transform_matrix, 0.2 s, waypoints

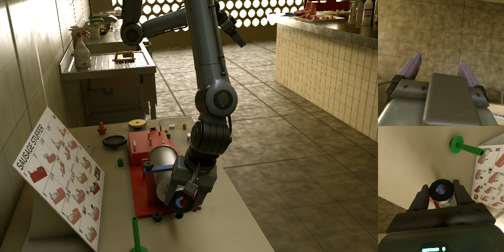R 20 -649 133, -28 31 -91, -93 15 33, 59. L 467 275 347, 64 6 -77, -3 -99 -10, 94. Base. Camera -102 -1440 643, 17 91 -37, 98 -20 -4
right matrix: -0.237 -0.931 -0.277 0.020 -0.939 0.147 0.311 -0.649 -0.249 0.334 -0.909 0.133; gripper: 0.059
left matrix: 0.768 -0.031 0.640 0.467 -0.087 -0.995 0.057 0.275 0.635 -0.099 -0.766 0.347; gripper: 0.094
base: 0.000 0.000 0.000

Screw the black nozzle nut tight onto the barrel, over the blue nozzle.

right matrix: -0.183 -0.951 -0.251 0.019 -0.921 0.077 0.381 -0.650 -0.343 0.301 -0.890 0.106; gripper: 0.045
left matrix: 0.767 -0.031 0.640 0.466 -0.087 -0.995 0.057 0.275 0.635 -0.099 -0.766 0.347
